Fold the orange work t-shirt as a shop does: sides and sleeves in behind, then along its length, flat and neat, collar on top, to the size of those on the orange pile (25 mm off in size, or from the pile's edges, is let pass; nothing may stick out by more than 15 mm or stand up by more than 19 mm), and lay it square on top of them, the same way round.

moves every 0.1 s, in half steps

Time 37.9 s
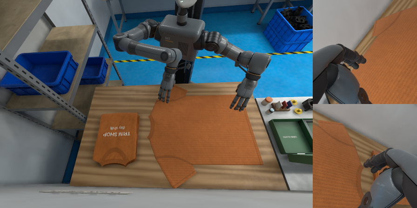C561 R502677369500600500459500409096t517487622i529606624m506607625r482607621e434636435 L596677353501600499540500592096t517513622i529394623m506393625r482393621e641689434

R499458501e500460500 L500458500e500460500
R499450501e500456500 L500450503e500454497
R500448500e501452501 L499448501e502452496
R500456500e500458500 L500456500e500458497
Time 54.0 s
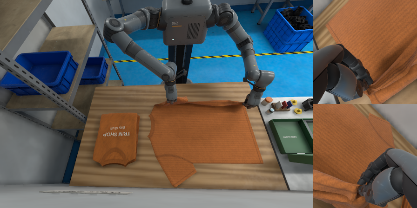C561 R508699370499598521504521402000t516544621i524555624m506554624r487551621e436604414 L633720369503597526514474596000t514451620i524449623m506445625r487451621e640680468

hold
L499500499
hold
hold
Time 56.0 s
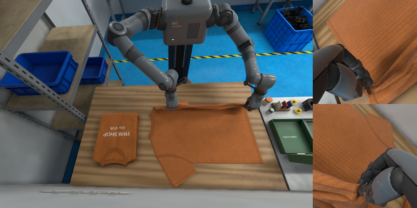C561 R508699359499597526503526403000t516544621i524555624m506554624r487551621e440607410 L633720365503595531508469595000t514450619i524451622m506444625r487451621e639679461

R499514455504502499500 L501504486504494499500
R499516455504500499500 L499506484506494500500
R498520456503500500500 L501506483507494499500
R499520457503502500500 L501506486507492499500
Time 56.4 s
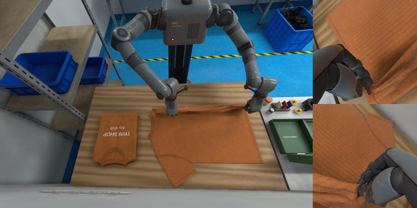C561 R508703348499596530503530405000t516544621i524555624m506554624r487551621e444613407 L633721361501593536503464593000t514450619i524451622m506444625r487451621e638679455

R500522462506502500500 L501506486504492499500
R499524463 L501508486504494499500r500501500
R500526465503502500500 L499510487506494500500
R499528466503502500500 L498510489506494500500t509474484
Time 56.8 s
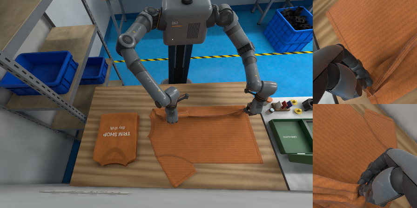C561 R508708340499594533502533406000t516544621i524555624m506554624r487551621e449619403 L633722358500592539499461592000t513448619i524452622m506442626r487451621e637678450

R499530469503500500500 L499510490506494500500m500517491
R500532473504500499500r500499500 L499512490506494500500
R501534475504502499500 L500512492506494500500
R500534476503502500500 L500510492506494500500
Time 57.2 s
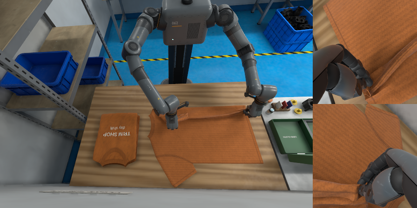C561 R508715333500593537501537407000t516544621i524555624m506554624r487550621e455627401 L633725356497590544494456590000t514447618i524452622m506442626r487452621e635678446

R498536480504502502500 L500512492506494500500
R499536484 L500514494506494500500
R499536487503500500500 L502514496506492500500t508475484
R500536489504500499500 L500512494504492502500
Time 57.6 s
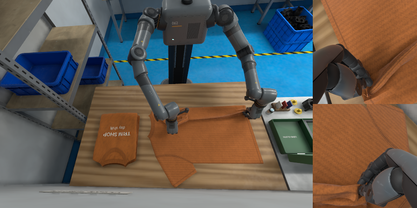C561 R508723329500592540500540408000t516544621i524555624m506554624r487550621e461635400 L633728355494588547489452587000t514447618i524452622m506442627r487452621e633678443

R499538493506502500500 L500512497504494502500
R499536496 L500512500506494500500
R500522497 L500508500
hold
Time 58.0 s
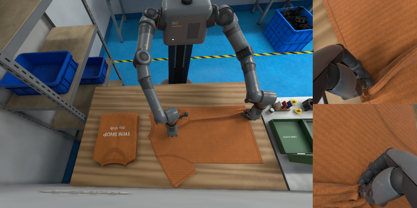C561 R508731328500590543499543410000t516544621i524555624m506554624r487550621e466641400 L633731354492586550486449585000t514447618i524452622m506442627r487452621e632678441

hold
hold
hold
hold
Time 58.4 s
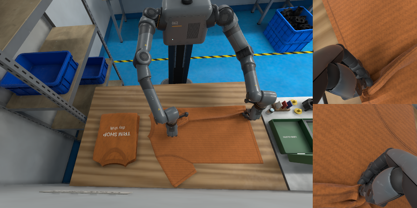C561 R508731328500591542499542409000t516544621i524555624m506554624r487550621e466641400 L633731354492586550486450585000t514447618i524452622m506442627r487452621e632678441

L499500493
R500500500 L499500487497500500500
R501500499 L499502487494500500500
R501500499496500498500 L500502489490500498500t508476485
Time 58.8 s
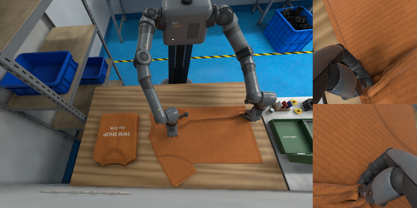C561 R508731328500591542499542409000t516544621i524555624m506554624r487550621e466641400 L633731352492588547486452587000t514447618i524452622m506442627r487452621e631678440

R501500499489500500500t505524488i499484493m500493497r500503500 L499500490483502496500t507485491i499509495m500513493r500497500
R500500497479498500500t502506498i500494498m500499499r499506500 L497498494478506496500t504501500i500499500m500507496r499494500
R502500496476496500500t501488502i501506501m500508501r499511500 L499498496472508496500t502519505i501487503m500497498r499490500
R503498497475494499500t501491503i500503501m500504501r499506500 L500500497468510497500t503516505i501492502m500501498r499493500
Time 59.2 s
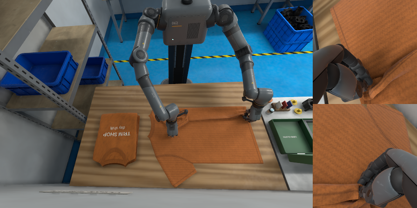C561 R508731327500596530501530404000t516542622i524557624m506557624r487556621e461638400 L633731350497594534489466593000t514451619i524450622m506442626r487446621e633680446

R504500496472494499500t501484502i501508500m500508500r499508500 L499500496468510497500t503523505i501488502m500495498r499491500
R506500492472496499500t500494501i500503500m500502500r500502500e497468497 L500502494469508499500t503511502i500495501m500498499r500496500
R509502486476496498500t500493500i501507500m500506500r499507500 L499502490470508500500t501509500i501492500m500493500r499492500
R511502479479494498500t500499499i500502500m500502500r500502500 L499502484473508500500t500501500i500497501m500498501r500497500
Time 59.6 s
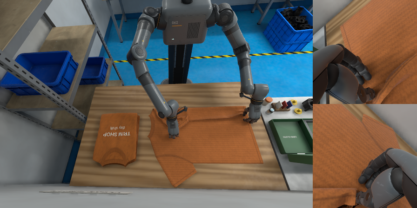C561 R510731323500600508505508400019t517529624i525564625m506564624r486564621e460632400 L633732347500600508496492600018t517471624i525437624m506437624r486436621e633683456

R511504474483496499500t500494500i501506500m500507500r499507500 L498504477480508499500t500505500i501493500m500493501r499493500
R513502469489496500500t500499500i500501500m500502500r500502500 L500502470486508499500t500502500i500497500m500497500r500497500
R513502467t500494500i501506500m500506500r499507500 L500502467494506500500t500507500i501493500m500492500r499493500
R513500464497500500500t500498500i500502500m500502500r500502500 L496500466t500501500i500499500m500499500r500499500
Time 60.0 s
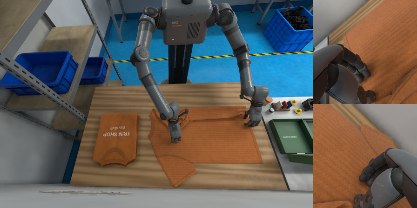C561 R513731316500600501507501400028t517525624i526569625m506569624r485570621e464635399 L633732340500600500501500600029t517476624i526431625m506430625r485430621e632683455

R514498462t500493500i501507500m500507500r499507500 L496498466t500506500i501494500m500494500r499494500
R516498464 L499496466t500505500i500495500m500495500r500495500
R516492464t500495500 L501492466
R513484467 L501486469
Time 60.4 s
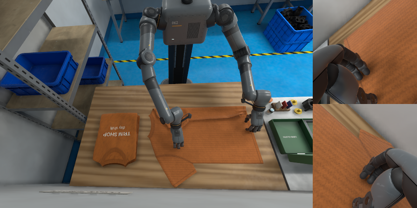C561 R515731309500600501507501400039t517520624i526574625m506575624r485575621e471641400 L632731333500600500501500600038t517480624i526426625m506425625r485425621e630682447

R507474469 L500474470
R501464472 L500462470
R495454474 L500452473
R494452478 L500450479
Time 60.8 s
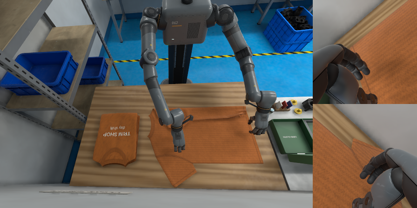C561 R516722302500600500507500400040t517518624i526575625m506575624r485575621e475642399 L632722326500600500501500600039t517481624i526425625m506425625r485425621e630679441

R496470487 L499468487
R499488496
hold
L501500501
R500500500
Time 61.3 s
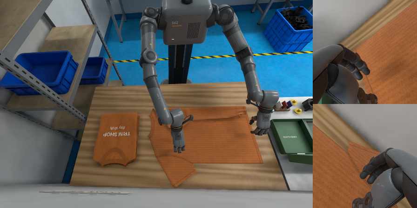C561 R515719301500600500507500400040t517518624i526575625m506575624r485575621e475640399 L632719325500600500501500600039t517481624i526425625m506425625r485425621e630677439

hold
L500498500
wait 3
R499498523499498501500t500504500i500499500r500498500 L501498516t500496500i500501500m500501500r500502500
R497498547500494503500t500509499i500496500m500498500r500496500 L500498533t500492499i500504499m500502499r500504500
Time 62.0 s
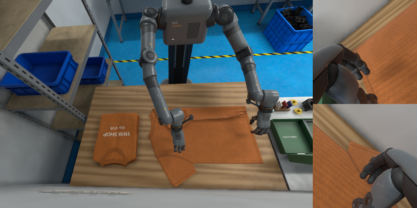C561 R516719303500600500508500400039t517519624i526575625m506575624r485575621e473638399 L633719326500600500501500600038t517480624i526426625m506425625r485425621e631678440

R492496565501492501500t500502500i500499500m500499500 L501496545t500498500i500501500m500501500
R492496578501492499500t501509498i500495499m500497499r500496500 L502496550t500492498i500505499m500503499r500504500
R492496583501492499500t500500501i500498500m500498500r500498500 L502498552t500500501i500501500m500501500r500502500
R491498587503492500500t500502500i500498500m500499500r500497500 L499498555t500499500i500504500m500504500r500503500
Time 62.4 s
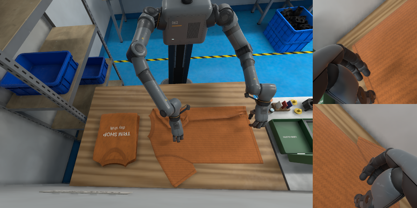C561 R514719319500600499514499401028t517527623i526570624m506573624r485570621e459626400 L633719337500600500501500600028t517473623i526430624m506428624r485430621e634680450

R492498592501492501500t501513496i499492498m500496499 L502498558t500501501m500504501
R492496592500490500500t500502500i500496500m500496500r500497500 L502498558t500498500i500503500r500503500
R495496586501490499500 L503498557t500499500i500500501m500501500
R494498579503492500500t499495502i500500501m500497501r500497500 L502498552t501490498i500505499m500502499r500503500
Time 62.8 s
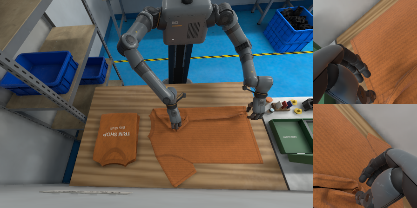C561 R513718338500600499521499402021t517530623i525566624m506569624r486567621e450617403 L633718349500600500501500600025t517473624i525432625m506431625r486433621e637681463

R496498566501492501500t500499500i500500501m500500501 L501498543t500499500i500501500m500503500
R498498554t501509498i500495499m500498500 L501498534t500495499i500504499m500502500r500501500
R497498530t500500501i500499500m500498500 L501500518t501486496i499509498m500505499
R498500510501498499500t500503499i500497499m500498499 L500500506t499500500i500500501m500501500
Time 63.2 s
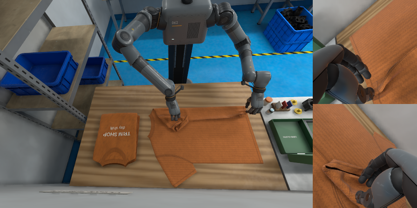C561 R512718349500600499524499403016t518533623i525563624m506567625r486565621e445614406 L633718357500600500501500600013t517466622i525437624m506434624r486435621e638681470

R500500500t499495501i500502501m500498500 L500500500t501494498i500503499m500503499
R501502499501500501500 Lt499510503i500496502m500499501
Li500497501
hold
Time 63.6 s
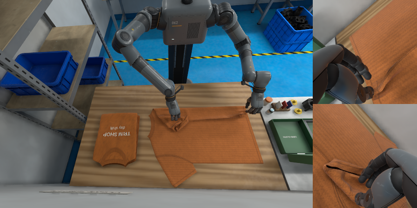C561 R512718349500600500525500403020t517529623i525565625m506565625r486565621e445614406 L633718357500600500501500600016t517469623i525436625m506435625r486435621e638681470

R499498499m500501500 L500500500i500499500
R502500490500496500500 L500504497
R507502480499492499500t500499500i500501500r500501500e516496494 L502510496t500501500i500499500m500499500r500499500
R511504476500490497500m500501500e517500492 L502516496
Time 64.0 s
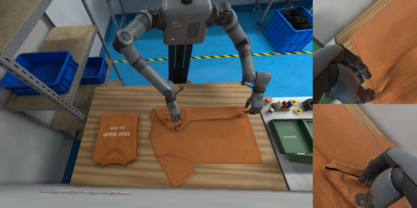C561 R512718348500600500527500404021t517528624i525565625m506566625r486565621e447614405 L633719357500600500501500600020t516471624i525435625m506435625r486435621e638682470

R514506474500490500500t500498500i500502500m500502500r500502500 L502518496t500502500i500498500m500499500r500499500
R511510474500490500500 L500518494m500499500r500499500
R510514475500490500500t500498500i500502500r500502500 L499520496m500499500r500499500
R508518476500492500500 L500522497i500499500m500499500r500499500
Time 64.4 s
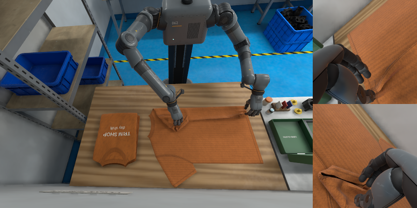C561 R515720341500600500535500406025t516526624i525567625m506568625r486567621e451616403 L633723356500600500501500600023t516473624i525433625m506433625r486433621e637683469

R509520478499492499500 L500522497r500499500
R508520485499492499500 L500522497
R505522490 L500522497
R503526492500496500500 L499520499
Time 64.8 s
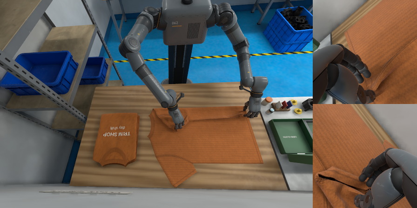C561 R517724338500600500540500408026t516525624i525568625m506568625r486568621e454620401 L634728355500600500501500600024t516473624i525432625m506433625r486432621e635684469

R503530494 L500518500
R501528499500498500500 L500516500
R503524500 L500512500
R499516499 L501506501
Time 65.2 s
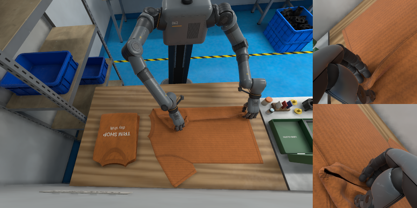C561 R517731337500600500541500409026t516525624i525568625m506568625r486568621e456625401 L634732355500600500501500600024t516473624i525432625m506433625r486432621e634685468

hold
hold
L500502500
Ri500500499
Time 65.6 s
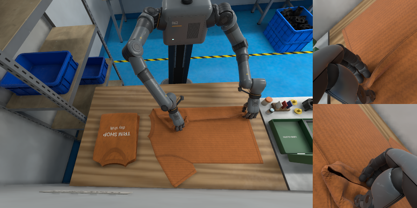C561 R517732337500600500541500409026t516525624i525568625m506568624r486568621e456625401 L634732355500600500501500600024t516473624i525432625m506433625r486432621e634685469

Lt500501500
Lm500499500
L499502499
Rt501501500m500501500 Lt501501500
hold
Lm500499500
hold
Rt500503500i500497500m500497500r500497500 Lt500496499i500503499m500501500r500505500
R499500501 Lt501486497i499508498m500504499r501506500
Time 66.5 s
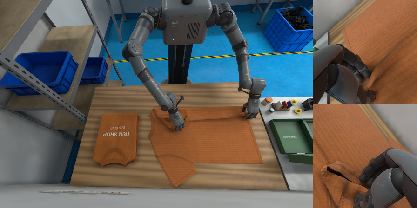C561 R517732337500600500541500409023t517527624i525567624m506567624r486567621e456625401 L634732355500600500501500600022t517472623i525434624m506433624r486435621e634685468

Rt500501500i500501500m500501500r500496500 Lt502478493i499513496m500506498
Rt501514496i500494499m500497499r500496500 Lt502477492i499513496m500507498r500503500
Rt502526490i499487496m500493497r500496500 Lt501487495i499507498r500503500
R503500500t503528489i499485495m500491497 Lt501496499i500504499m500502500
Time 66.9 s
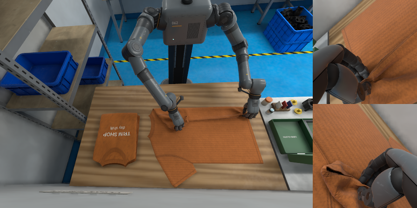C561 R517732337500600500541500409000t518544619i525559622m506562623r486562621e456625401 L633732355500600500501500600000t518457619i525441623m506439623r486440621e634685468

Rt503525487i499485494m500491497r500498500 Lt502489495i499509497m500504499r500503500
Rt503520490r500498500 Lt502489496
Rt504521489i499484494m500494498r500498500 Lt502485494i499511497m500505499r500502500
Rt504522488i499482493m500493498r500497500 Lt504476487i499518493m500508497r500502500
Rt504523487i498480492m500492497r500497500 Lt504474486i498519492m500509497r500502500
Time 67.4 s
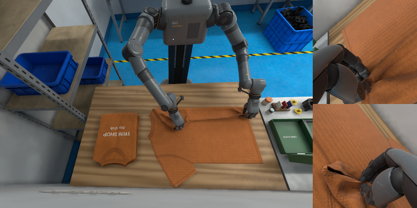C561 R517732337500600500541500409000t517547618i525560623m506558622r486559621e456625401 L633732354500600500501500600000t518457620i525441624m506441623r486443621e634685468

Rm500491497r500497500 Lt504472484i498521491m500509496r500502500
Rt505524486 Lm500509496r500502500
Ri498479491m500491497r500498500 Lt505472484i498522490m500510496r500502500
Rt505525486 Lt505471484r500502500
Rm500490496r500498500 Lt505471483i498523490m500511496
Rt505526485i498478491 Lr500501500
Lt505471483r500501500
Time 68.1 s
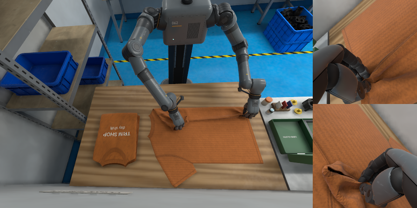C561 R517732337500600500541500409000t517547619i525560624m506557623r487555621e456625401 L633732355500600500501500600000t517456620i525442624m506442624r487446621e634685468

Ri498477490r500499500 Lt505470483i498524489m500511495r500501500
Rt505527484m500489495r500499500 Lr500501500
Lm500512495r500501500
Rr500499500 Lt505469482
Lr500501500
Li498525489m500512494
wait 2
R499500499 L500498500t506468481i498525488m500513494r500501500
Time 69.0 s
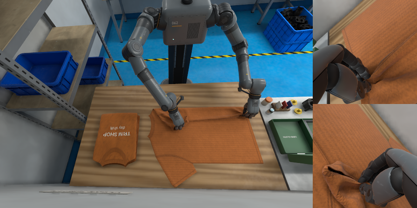C561 R517732337500600500541500409000t517547619i525560624m506557624r487554621e456625401 L633732355500600500501500600000t517456621i524442625m506443624r487448621e634685468

R499496496 L500496500500500503500
R500494494 L500496497t504473485i498521490m500510495r500499500
R502492493500502500500 L500498494t502488495i499512495m500506497r500497500
R500490492 L502498490t500508502i500498499m500496500r499489500
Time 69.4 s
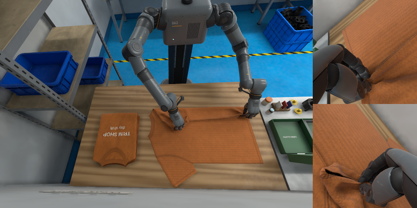C561 R517730336500600500541500409000t517547619i525560624m506557624r487553621e456625401 L634732354499600500501500600000t517457621i524442625m506443625r487447621e634684468

R500490492 L502500487t500508503i500499500m500499500r499494500
R499494490500502500500 L502500485t500514502i501494500m500494500r499492500
R500498489 L501500483t500510501i500496500m500498500r500498500
R502500490500502500500 L501500480t500508500i501494500m500494500r499494500
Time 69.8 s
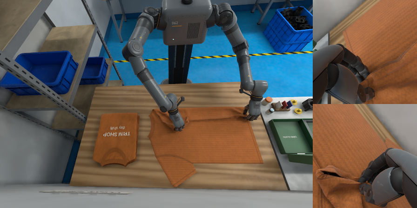C561 R517729334500600500540500408000t517547619i525560624m506557624r487553621e456625400 L634731351499600500501500600014t517469624i525438624m506438624r486439621e634684464

R500500489 L501500477t500501500i500498500m500498500r500498500
R502498487 L501500477t500504500i500495500m500494500r499493500
R502500487499502499500 L501500477t500505500i501494500m500494500r499494500
R499500487 L501500475
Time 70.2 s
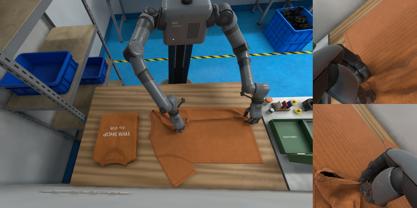C561 R518729331500600500539500408000t517547619i525560624m506557624r487553621e457626400 L634732345499600500501500600027t517475624i525431624m506432624r485431621e633684459

R501500486500502500500i498477489 L500500473t500503500
R501500486 L500500473t500502500r500499500
R501502486500502500500 L500500473
R501500486 L498498474
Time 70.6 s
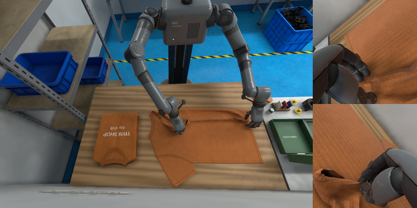C561 R518729328500600500537500407000t517547619i525560624m506557624r487553621e458628400 L634732339499600500501500600031t517478624i526430624m506430624r485430621e632683453

R502500487 L500494476t500499500
R501502486 L498486480
R500502489500502500500 L495472486
R499500490 L494458497
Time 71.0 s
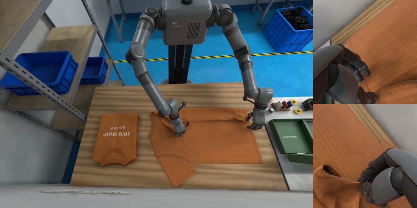C561 R518730325500600500537500407000t517547619i525560624m506557624r487553621e459631400 L634728335499600500501500600031t517477624i526430624m506430624r485430621e632682449

R500500492 L495448510
R500500494 L498462513
L500484506
L501498501
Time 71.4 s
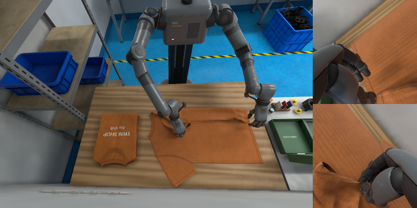C561 R518729324500600500537500407000t517547619i525560624m506557624r487553621e459632400 L633721337499600500501500600030t517477624i526430624m506430624r485430621e634681450

hold
hold
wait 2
L500498500
hold
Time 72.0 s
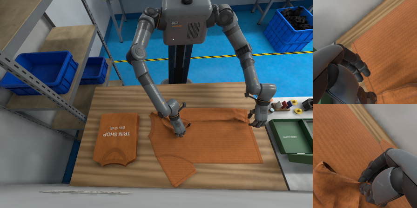C561 R518730324500600500537500407000t517547619i525560624m506557624r487553621e459632400 L633721337499600500501500600030t517477624i526430624m506430624r485430621e634681450

R499498501
hold
hold
hold
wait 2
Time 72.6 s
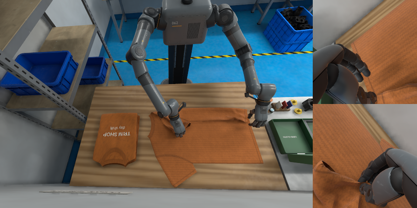C561 R518729324500600500537500407000t517547619i525560624m506557624r487553621e459632400 L633721337499600500501500600030t517477624i526430624m506430624r485430621e634681450

R498492507
R497482514
R495478518
R492478521
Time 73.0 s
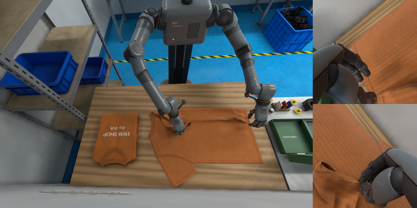C561 R517726327500600500537500407000t517547619i525560624m506557624r487553621e457627400 L633721337499600500501500600030t517477624i526430624m506430624r485430621e634681450

R492480521500502500500
R491480519
R489484518501502501500
R488486516
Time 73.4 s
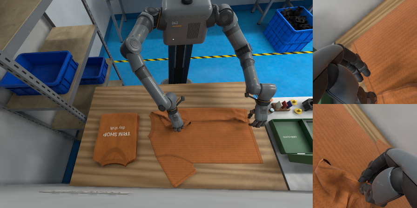C561 R515722331500600500535500406000t517547619i525560624m506557624r487553621e454621401 L633721337499600500501500600030t517477624i526430624m506430624r485430621e634681450

R490490512500502500500
R487494509500504500500
R486498505500504500500
R484504501500504500500
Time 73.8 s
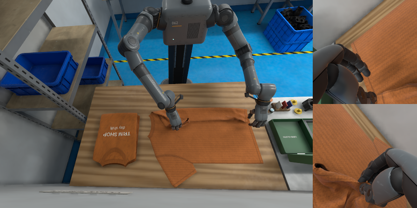C561 R512721333500600499533499406000t517547619i525560624m506557624r487553621e452618402 L633721337499600500501500600030t517477624i526430624m506430624r485430621e634681450

R483512496501506501500
R485518492501506501500
R489520491
R492520491
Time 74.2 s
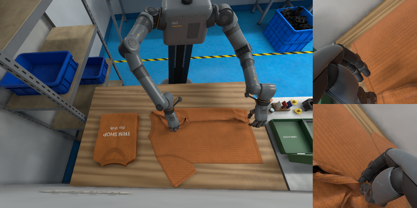C561 R509725331499600500530500405000t517547619i525560624m506557624r487553621e452621402 L633721337499600500501500600030t517477624i526430624m506430624r485430621e634681450

R495518491499500499500
R496518490
R498518491
R498516491
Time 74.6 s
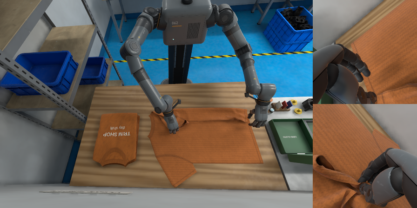C561 R508729329500600500530500405000t517547619i525560624m506557624r487553621e453624401 L633721337499600500501500600030t517477624i526430624m506430624r485430621e634681450

R500508494
hold
hold
hold
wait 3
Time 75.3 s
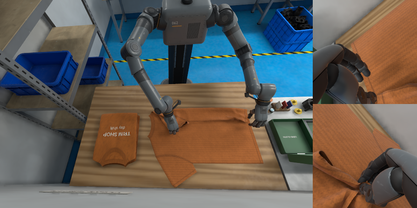C561 R508729329500600500530500405000t517547619i525559624m506557624r487553621e454626401 L633721337499600500501500600030t517477624i526430624m506430624r485430621e634681450

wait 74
R500502497i498477490m500489495 L498500504500500497500
Rt504518491i499482493m500492497r500501500 L498500510t500499500
R500502494t501499500i500494498m500500499r499507500 L498502513t500495499i500502500m500501500
R502500490t500488504i500501500m500503501 L499502514t500498500r500501500
